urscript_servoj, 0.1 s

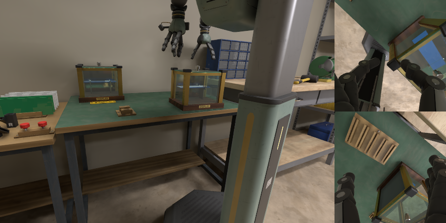R joints 124 61 -127 117 -77 11 -60, 455 -351 1062, -1 -1 -100, -93 -38 1, 126, tips 0 -75 145, 23 74 147, 0 74 147, -23 74 147. L joints 114 14 -103 136 -68 11 -33, 309 35 1065, -1 0 -100, 43 -90 -1, 37, tips 0 28 145, 23 -102 129, 0 -27 147, -23 -102 129. Torso joints 825. Base. Camera -314 620 1027, 72 -62 -29, -65 -76 3
servoj([2.1569, 1.0579, -2.2160, 2.0352, -1.3511, 0.1948, -1.0536]) # right
rq_move(0) # right
set_thumb([0.000, -0.075, 0.145]) # right
set_index([0.023, 0.074, 0.147]) # right
set_middle([0.000, 0.074, 0.147]) # right
set_ring([-0.023, 0.074, 0.147]) # right
servoj([1.9841, 0.2500, -1.8040, 2.3819, -1.1933, 0.1910, -0.5742]) # left
rq_move(181) # left
set_thumb([0.000, 0.028, 0.145]) # left
set_index([0.023, -0.102, 0.129]) # left
set_middle([0.000, -0.027, 0.147]) # left
set_ring([-0.023, -0.102, 0.129]) # left
set_torso([0.825])
set_base([0.000, 0.000, 0.0000])

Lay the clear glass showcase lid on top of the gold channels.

servoj([2.1568, 1.0582, -2.2166, 2.0336, -1.3512, 0.1946, -1.0558]) # right
servoj([2.0020, 0.3675, -1.8230, 2.4574, -1.2023, 0.1939, -0.6212]) # left
set_index([0.023, -0.103, 0.129]) # left
set_middle([0.000, -0.026, 0.147]) # left
set_ring([-0.023, -0.102, 0.130]) # left
set_base([0.000, 0.000, 0.0005])
